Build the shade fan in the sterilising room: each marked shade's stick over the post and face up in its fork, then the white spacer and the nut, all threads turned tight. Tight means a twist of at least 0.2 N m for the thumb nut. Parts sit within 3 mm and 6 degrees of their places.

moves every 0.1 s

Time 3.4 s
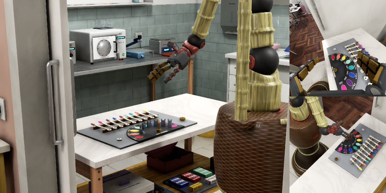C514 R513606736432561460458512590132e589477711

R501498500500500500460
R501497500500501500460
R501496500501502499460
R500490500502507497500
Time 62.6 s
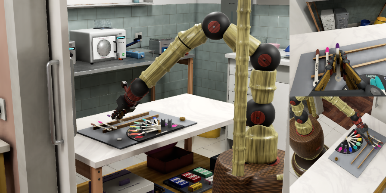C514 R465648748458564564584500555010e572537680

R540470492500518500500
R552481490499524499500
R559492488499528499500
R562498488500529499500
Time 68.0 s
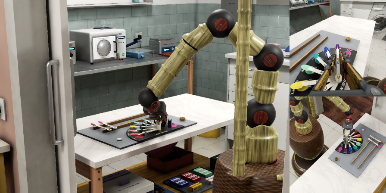C514 R518650738523556580596499473016e574536672

R502494499
R502489499
R501482500
R499479500500499501505
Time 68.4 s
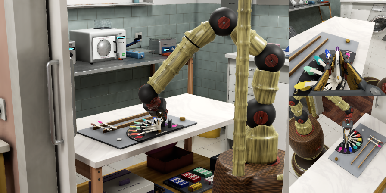C514 R518645738523556580596500473016e576534672

R494484500500497500500
R484491501499493500500
R468496503498486500500
R455497504498480501500
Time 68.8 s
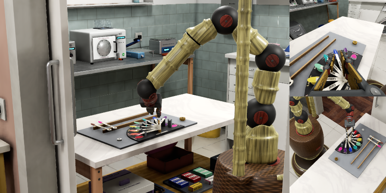C514 R508642738511557581599499487021e578532672

R446498504498475501500
R441498504497473501500
R439498504497472500500
R438498504497472500500
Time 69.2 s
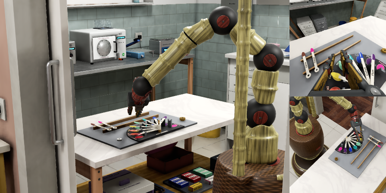C514 R482642740480561577597499525021e576533673

R439500504497472500500
R443503503497473500500
R453509503498477500500
R465512502498482500500
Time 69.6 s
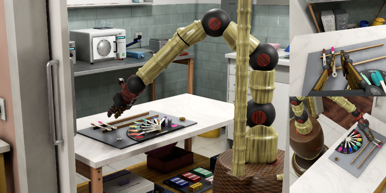C514 R460645742457564564582499557021e570535677

R480510501499489501500
R492505500500494501500
R499501499
hold
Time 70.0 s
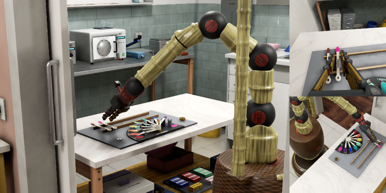C514 R455648742452564560578499563021e568538679

hold
R501504501
R500510501499501500500
R500514500
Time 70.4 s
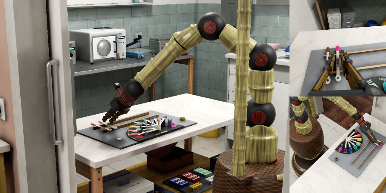C514 R455651742452565560578500563021e566539680

R500513500
R502510500
R502505500500500501486
hold
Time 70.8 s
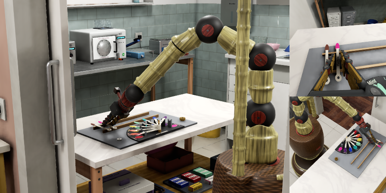C514 R455656742452564560578500562021e565542680

hold
hold
hold
hold
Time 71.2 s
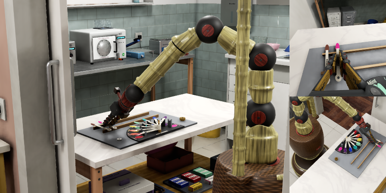C514 R455655742452564560578500563010e565542680

hold
hold
R502498500500500500496
R502494500
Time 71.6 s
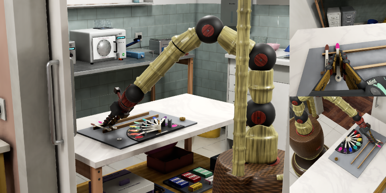C514 R455655742452564560578500563010e565542680

R502489499500501500500
R506477499501503500500
R513468499501507501500
R528466498502515502500
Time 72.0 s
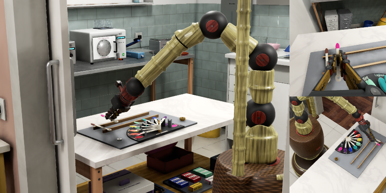C514 R459645742456563564582501557010e568537678

R542471497504523502500
R552482495505530501500
R558492495504534500500
R560498495503536500500
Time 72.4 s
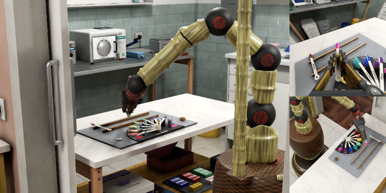C514 R481639740486558580599501517010e572534673

R562500494502536500500
R562500493499536499500
R562499494497536499500
R560499494496535500500
